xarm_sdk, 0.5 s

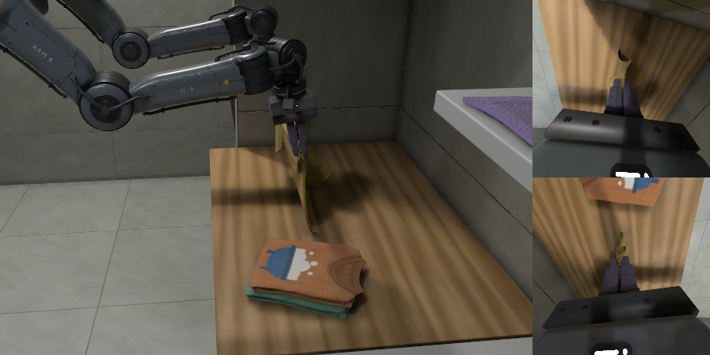R 640 -162 1022, 17 0 -99, -99 0 -17, 7. L 640 225 1021, 17 -1 -99, 99 0 17, 6. Base. Camera 449 -1208 1484, 10 89 -45, 99 -11 0
right.set_servo_cartesian([639.9, -162.3, 1021.6, -170.3, 0.1, -89.9])
right.set_gripper_position(65)
left.set_servo_cartesian([640.2, 224.6, 1020.8, 170.3, 0.3, 89.9])
left.set_gripper_position(52)
base.move(0.0, 0.0, 0.0)

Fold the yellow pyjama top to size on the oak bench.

right.set_servo_cartesian([597.0, -164.0, 1065.1, -162.0, 0.2, -89.8])
right.set_gripper_position(70)
left.set_servo_cartesian([597.2, 225.5, 1063.7, 162.2, 0.3, 90.1])
left.set_gripper_position(42)
base.move(0.0, 0.2, 0.0)
